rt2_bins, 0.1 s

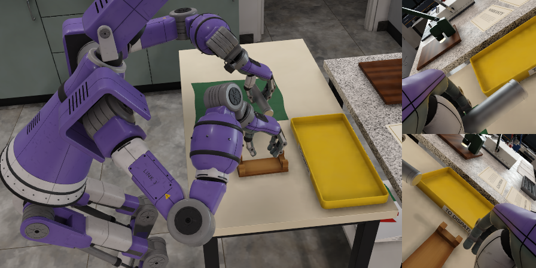R 453 -237 922, 0 0 -100, 100 0 0, 33, tips 15 23 124, 21 70 125, 4 71 125, -12 72 122. L 530 -9 922, 0 0 -100, -100 10 0, 23, tips 16 -27 124, 20 -65 125, 4 -65 126, -13 -65 122. Base. Camera 120 -1079 1692, 16 77 -62, 96 -25 -7

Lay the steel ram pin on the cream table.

0 128 128 128 128 128 128 167 128 128 128 128 128 128 128 128 128 128 128 128 129 131 128 128 128 133 234 128 128 128 128 128 128 128 128 128 128 128 128 128 128 128
